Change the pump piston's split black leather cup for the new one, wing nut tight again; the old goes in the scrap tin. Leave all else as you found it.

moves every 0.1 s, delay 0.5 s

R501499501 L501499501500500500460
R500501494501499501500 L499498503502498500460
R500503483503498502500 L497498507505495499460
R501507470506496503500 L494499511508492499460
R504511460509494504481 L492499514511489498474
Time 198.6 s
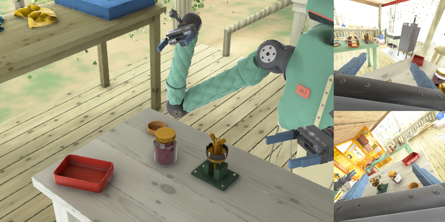C532 R505655609463507408416540537110e515771693 L568657450403507476477514596110e742687446

R509513455510493504500 L491499516513487498500
R514514455510493505500e486486485 L492498516513486498500
R520514456509494505500e487486481 L492498517513486498500
R526514456509494505500e486486478 L492499517513486498500
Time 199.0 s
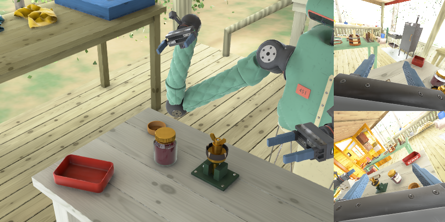C532 R505657602465511407414536536110e513769693 L567657452405510470471507595059e737687444

R530514459509493504500e487486475 L492499517513487498500
R533514461509493504500e488487470 L492499517513487498500
R536513463509494504500e489488466 L492499518514486498500
R537514464508494504500e491490463 L492500518514486498500
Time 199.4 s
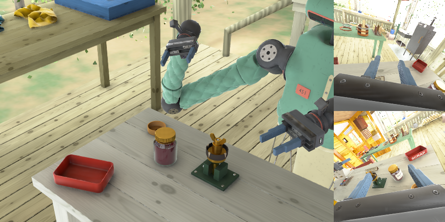C532 R510664582473522406409525532091e507762688 L563657458413520455453491588045e723686442

R537515465508494504500e493492461 L492499518513486498500
R536516466508495504500 L493499518513487497500
R534517466508494504500 L493499518513487497500
R532521465509493504500 L493499519513486498500
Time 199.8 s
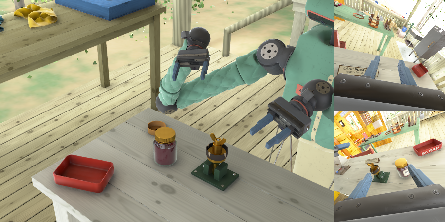C532 R523670565479533408405516527091e502756677 L559658465424532444436476573045e705681440

R523522471509494504500 L492500519513486498500
R514520479508495503500 L492500519513487498500e463490508
R508514488506496502500 L492499520514487498500e470477510
R504506495503497501500 L492498522514487498500e476467511
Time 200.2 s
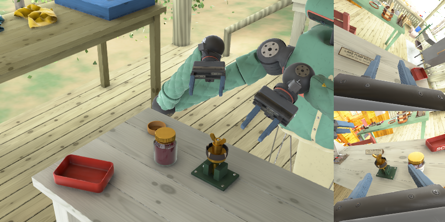C532 R537678549485543411402507520091e499752660 L555658473437547438423466553045e687676442

L492498522513486498500e478462513
L492500522513487498500e480464514
L492501522514487498500e482464515
L492502520514487498500e483466516
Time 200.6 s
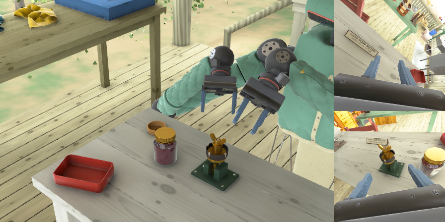C532 R544687539489552416401501514091e499751651 L551659480451561438413460530045e672669445

L493502520514487498500e485467516
L494503519513487498500e487470516
L495504518513487498500e489471516
L495505517514487498500e491473516
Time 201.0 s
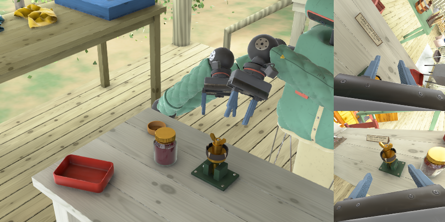C532 R544687539490553416401500512091e499751651 L547659489465574442409460504045e665652451

L496506515514487498500e490481513
L497507513513487498500e490486511
L497508512514487498500e490492508
L498508512514486498500
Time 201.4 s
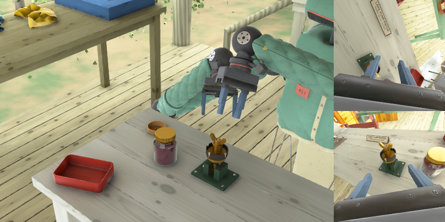C532 R544687539490553416401500512091e499751651 L544662498478585452409465478045e661637458

L499510511514486498500
L499512509513487498500
L500511508513487498500
L501511507513487498500
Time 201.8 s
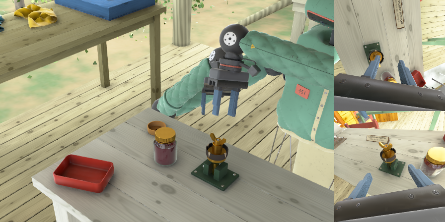C532 R544687539490553416401500512091e499751651 L541665503489594467415474454045e658629463

L502511506512489499500
L502509504510491499500
L502506502507494499500
L501502501503497500500e496505499
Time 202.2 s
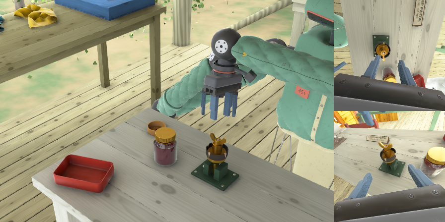C532 R544687539490553416401500512091e499751651 L540670508498599485426488434045e655634462

hold
hold
hold
hold
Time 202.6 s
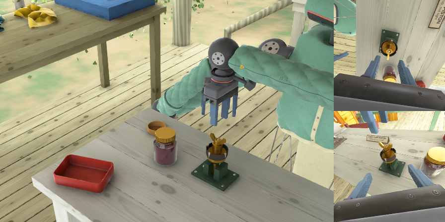C532 R544687539490553416401500512091e499750651 L540674509501600499435500424045e654639460

hold
hold
R503498500 L503498500
R503497500 L504497500
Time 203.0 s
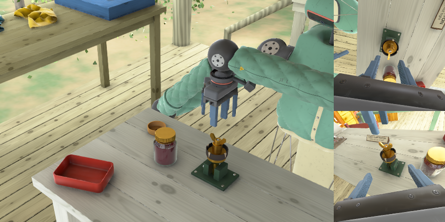C532 R544687539490553416401500512091e499750651 L540675510500600500436500423045e655638460

R503497500
hold
hold
hold
Re495493510
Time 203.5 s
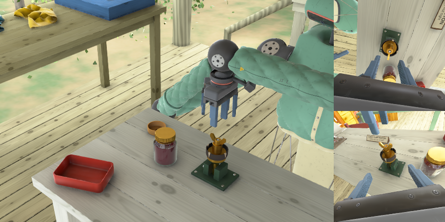C532 R544687539490553416401500512091e499750651 L540675509500600500436500423045e655638460

Re488480522
Re486473527
Re487471528
Re489471527
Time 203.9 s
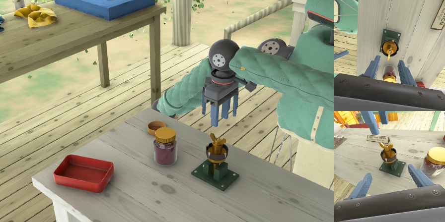C532 R544687539490553416401500512091e499750651 L541674509500600500436500423045e655638460

Re490471525
Re491471524
Re492471523
Re494470520
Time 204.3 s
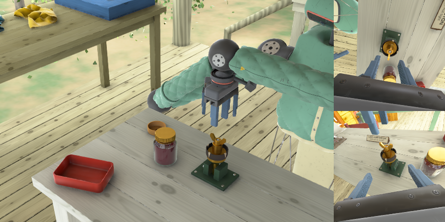C532 R544687539489553416401500513091e493738660 L541674509500600500436500423045e655639460

Re495472519
Re496471518
Re497472517
Re498472515
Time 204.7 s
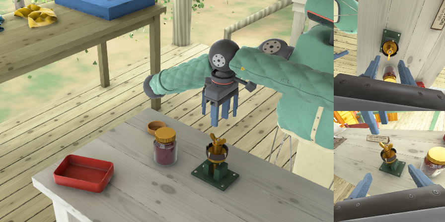C532 R544687539489553416401500513091e489725670 L541674509500600500436500423045e655639460

Re498473516
Re499475514
Re500476511
Re500475512
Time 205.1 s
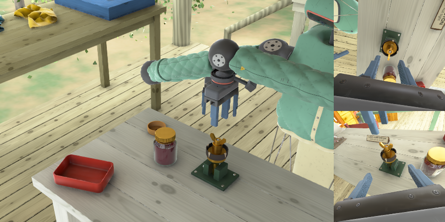C532 R544687539489553416401500513091e486711678 L541674509500600500436500423045e655639460

Re501475510
Re501477509
Re502476509
Re502478508
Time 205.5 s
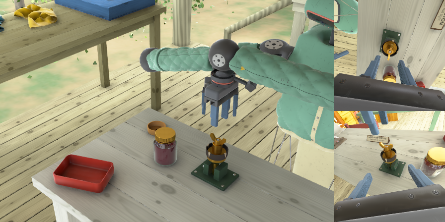C532 R544687539489553416401500513091e486699684 L541674509500600500436500423045e655639460

Re502479508
Re502484505
hold
hold
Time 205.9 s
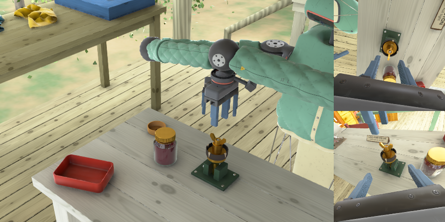C532 R544687539490553416401500513091e486687689 L541674509500600500436500423045e655639460

hold
hold
L502512500500500500494
L502525499
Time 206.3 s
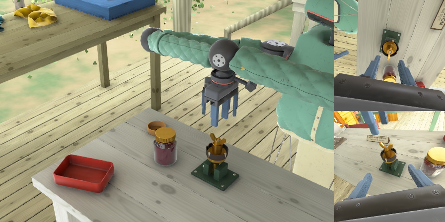C532 R544687539490553416401500513091e487680691 L541674509500600500436500423045e655639460

L501532498e496519494
L501532499e495518495
L502529500e496517495
L502522501501501501500e496515496
L502512500
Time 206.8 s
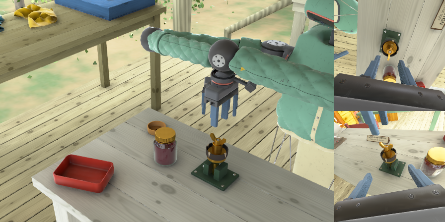C532 R544687539490553416401500512091e487680691 L541678509501600500436500423040e655642458

L502503500500500500500
hold
L501498501500500500461
hold
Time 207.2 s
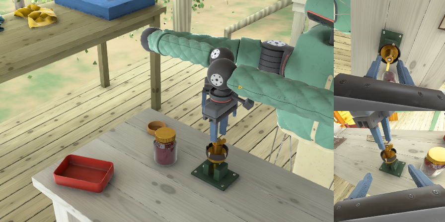C532 R544687539490553416401500512091e487680691 L540691509500600500436500423039e655647456

hold
hold
L502499500500496500500
L502499500500478500500
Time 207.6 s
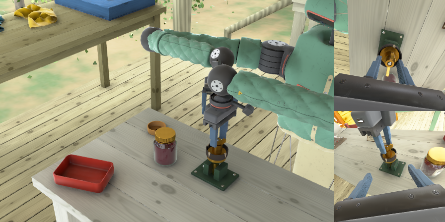C532 R544687539490553416401500512091e487680691 L541693509500600500435500424039e655648456

L502498500500457500500e498492504
L502498500500447500500
L502498500500445500500e499488505
L502498500500445500500e499485506
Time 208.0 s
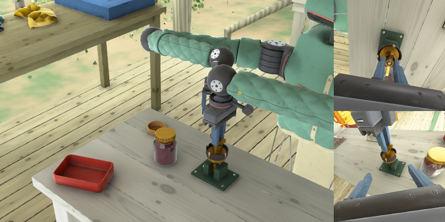C532 R544687539490553416401500512091e487680691 L540693509500600500436500423020e655647456

L502498500500445500500
L502498500500445500500e498485508
L502498500500449500500
L502498500500466500500
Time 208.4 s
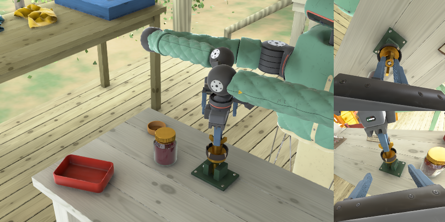C532 R544687539490553416401500512091e487680691 L540693509500600500491500400020e656642458

hold
L502499500500498500500
hold
L502499500500500500540
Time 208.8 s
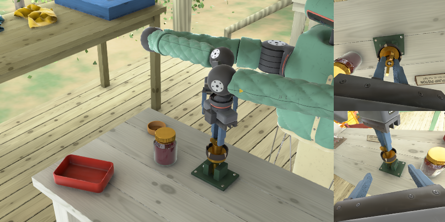C532 R544687539490553416401500512091e487680691 L540693509500600500566500425020e658634461

L502499500500500500540
L502498500500500500537
hold
L502498503500501500500
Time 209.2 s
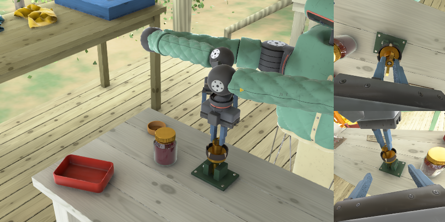C532 R544687539490553416401500512091e487680691 L540693509500600500580500440020e658634461

L503498516500508500500
L504498529500515500500e486501505
L499498533500518500500e480502507
L493498530500519500500e476504508
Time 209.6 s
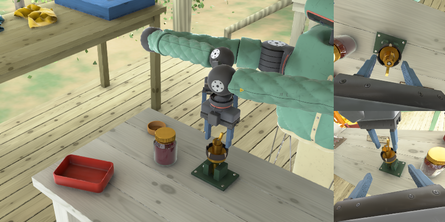C532 R544687539490553416401500512091e487680691 L540693509500600500580500440063e658634461

L486498518500519500500
L482498508500518500500
L481499498500518500500
L484499492500519501500
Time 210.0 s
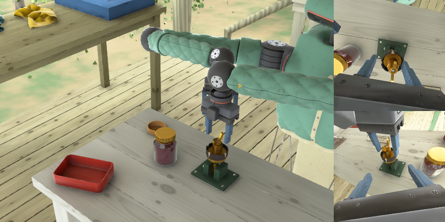C532 R544687539490553416401500512091e487680691 L541693519500600500568500426063e654633463

L492499484501519501500
L502498477500518500500e503512493
L514498475500519500500e512510490
L522498481500518500500
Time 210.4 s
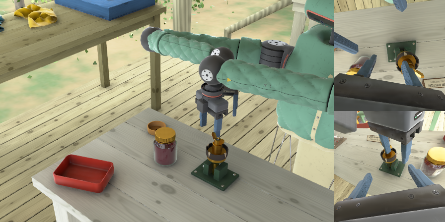C532 R544687539490553416401500512091e487680691 L533693523501600500546500411063e646635465

L529498488500518500500
L532498497500519500500
L532498506500519500500
L529498513500518500500e511504494
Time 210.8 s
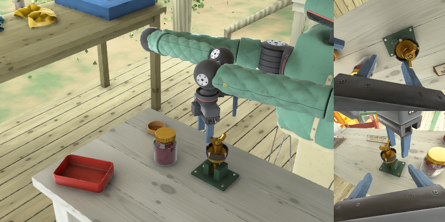C532 R544687539490553416401500512091e487680691 L533693515500600500519500402063e648639462

L521498521500518500500
L511498525500518500500
L498499522500518500500
L488499514500518500500
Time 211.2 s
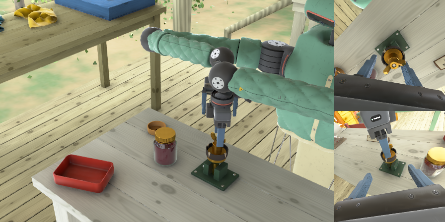C532 R544687539490553416401500512091e487680691 L545693513500600500491500400063e658643457

L483499508500519500500
L481499502500519500500
L484498490500518500500e485509503
L488498479500518500500e493511499
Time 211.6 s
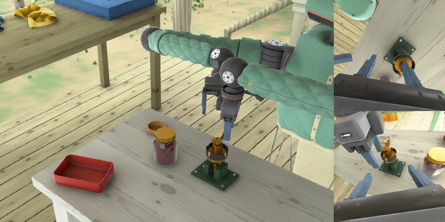C532 R544687539490553416401500512091e487680692 L549692522500600500465500406063e658643457

L499498472500518500500e503513494
L510499470500519501500e513513490
L518498471500519501500
L523498475500518500500
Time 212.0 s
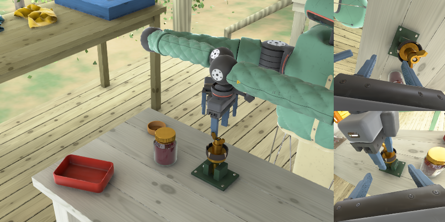C532 R544687539490553416401500512091e487680691 L541692522500600500440500420063e651646459

L527498486500518500500
L529499497500518500500
L525499508499518500500e511505495
L519498515500518500500e503504498
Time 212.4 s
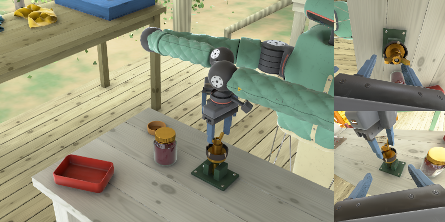C532 R544687539490553416401500512091e487680691 L543692510500600500421500439063e657650455

L509498520500519499500e493504501
L500499520500519499500
L489499517500519500500
L482498510500519500500
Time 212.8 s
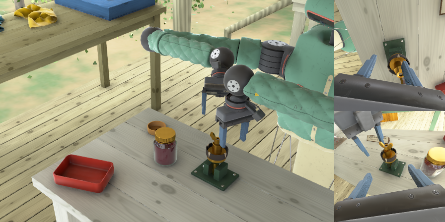C532 R544687539490553416401500512091e487680692 L554692507500600500407500462063e666653451

L477498499500519500500
L476498489500518500500e480508505
L482499479501518500500e490509501
L490499472500518501500
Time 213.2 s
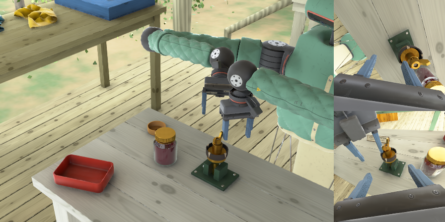C532 R544687539490553416401500512091e487680692 L554692515500600500401500489063e662653452

L498498468500518501500
L504498468500518501500
L513499473500519500500
L521499482500519500500
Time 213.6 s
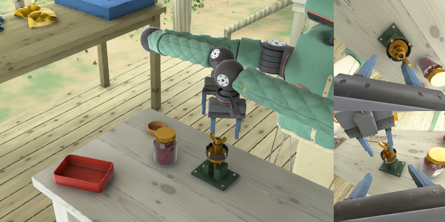C532 R544687539490553416401500512091e487680691 L544692511501600500401501517063e655655454

L523498495499518500500e515505494
L521497506499518500500e510503496
L516497515500519500500e503504498
L511498519500519500500
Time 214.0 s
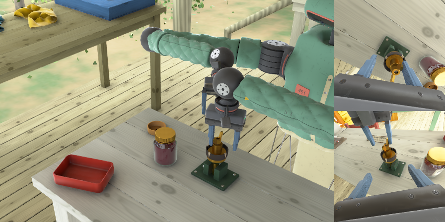C532 R544687539490553416401500512091e487680691 L545692499500600501410500543063e660660451

L500499520500518500500
L488499520500519500500
L477499513501519500500
L472499505501519500500
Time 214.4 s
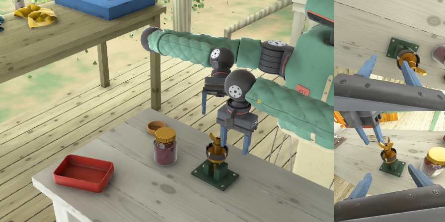C532 R544687539490553416401500512091e487680692 L553692500500600500425500566063e666661449

L471499495500518500500e472504510
L473498488500518500500e477502509
L480498480500518501500
L488498474500518501500
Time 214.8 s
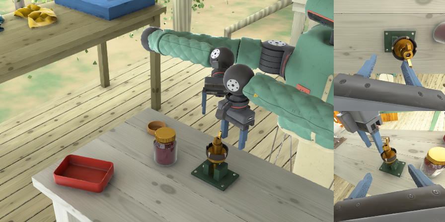C532 R544687539490553416401500512091e487680692 L548692507500600500446500584063e658662451

L499498472500518501500
L508498476499518501500
L516499486499518500500
L521499496500517500500
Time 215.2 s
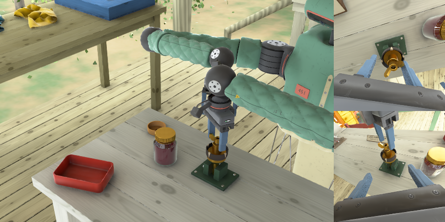C532 R544687539490553416401500512091e487680691 L537692503501600500471500596063e650663454

L523498504500511500500e511504495
L524498510e513501495
L525498511
L523498512
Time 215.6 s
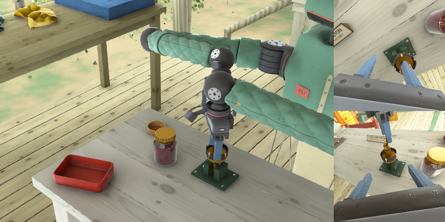C532 R544687539490553416401500512091e487680691 L538692493500600500497500600063e654665452

L510498523
L495499533
L478501531e466497513
L469501518
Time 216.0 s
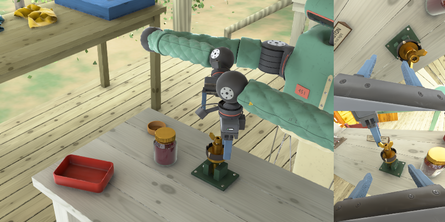C532 R544687539490553416401500512091e487680691 L548691496500600499507501600063e661666449

L479500507
L494499502
R504498499500500501500
L503498499500500501460
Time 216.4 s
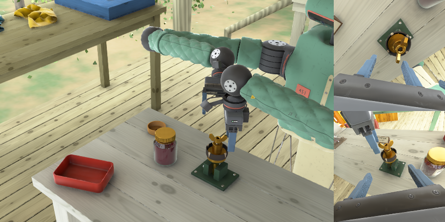C532 R544687539490553416401500512091e487680692 L546692507500600499507501600063e655665451

L502498500500500500460
L501499501500500500460
L501499501500500500461
L501499500
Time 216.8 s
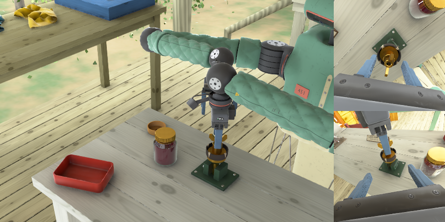C532 R544687539490553416401500512091e487680691 L540692509500600500507500600063e650664453

hold
hold
hold
L501497500
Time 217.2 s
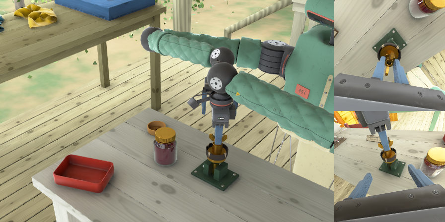C532 R544687539489553416401500512091e487680691 L540692509500600499507500600020e650664453

L501496500
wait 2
L501495500500479501500
L501495500500458501500e499493502
L501495500500448500500e500490502
L501495500500447500500e500491502
L501495500500448501500e500492502
L501495500500447501500e500490503
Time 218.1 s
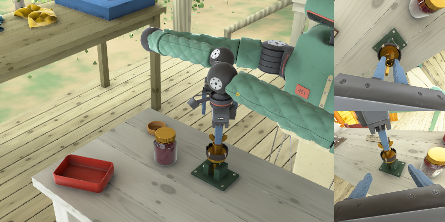C532 R544687539489553416401500512091e487680691 L540692509500600500496500600020e650664453

L501495500500448500500e499490503
L501495500500447500500e499490503
L501495500499448501500e499490503
L501495500499448500500e499489504
